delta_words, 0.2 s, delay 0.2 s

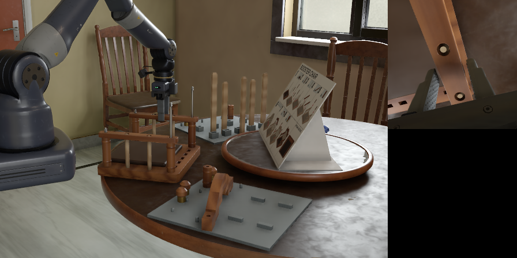R -99 405 1604, 0 100 0, 25 0 97, 40. Base. Camera 535, 0 27 96, 100 -1 0

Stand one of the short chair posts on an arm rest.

R up 19 tipaway 0
